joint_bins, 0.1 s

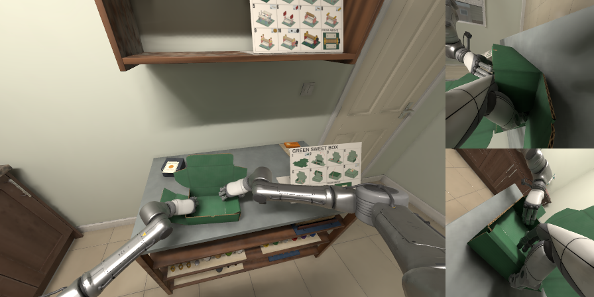R joints 52 46 -76 105 61 -34 -28, 612 -65 57, 34 4 -94, -6 100 2, 58, tips 13 16 134, 24 90 135, 6 91 135, -12 89 131. L joints 11 35 -38 109 33 -37 -60, 605 153 24, 74 2 -68, -1 100 1, 0, tips 17 -41 134, 25 -55 135, 6 -55 134, -12 -55 131. Torso joints 802. Base. Camera 140 -4 716, 81 -2 -59, -3 -100 0

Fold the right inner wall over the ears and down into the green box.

127 128 128 127 129 130 127 99 128 129 128 128 128 128 128 128 128 128 127 128 128 128 128 128 128 128 128 0 128 128 128 128 128 128 128 128 128 128 128 128 128 128 128 128
